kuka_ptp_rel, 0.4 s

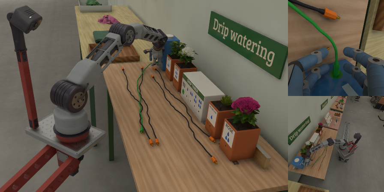R joints 4 56 55 29 49 -68, 1147 28 56, 41 34 -85, 55 65 52, 28, tips 18 -22 147, 18 22 146, -18 22 147, -18 -22 147. Torso joints 329. Base. Camera -491 -859 777, 76 45 -47, 52 -85 4

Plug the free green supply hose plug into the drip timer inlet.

PTP_REL {A1 1.27, A2 -11.98, A3 20.45, A4 0.20, A5 -8.42, A6 1.09}
GRIP(27.9)
